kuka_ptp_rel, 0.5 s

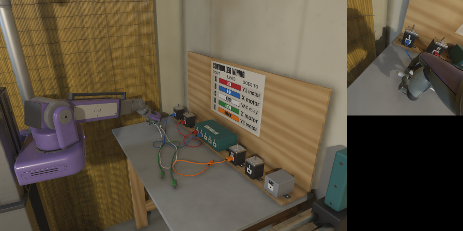R joints -42 74 83 -17 -35 56, 559 453 21, -2 34 -94, 100 5 0, 0, tips 18 36 104, 19 58 104, 7 32 74, -8 28 67, -16 31 58. Torso joints 709. Base. Camera 222 -1018 716, 28 88 -39, 95 -32 -4

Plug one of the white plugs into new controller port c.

PTP_REL {A1 -0.04, A2 1.09, A3 -3.2, A4 0.40, A5 -1.05, A6 -0.47}
SET_middle({middle_x 0.1, middle_y 1.4, middle_z 0.5})
SET_ring({ring_x 0.1, ring_y 1.4, ring_z -0.2})
SET_little({little_x -0.5, little_y -0.1, little_z 1.3})
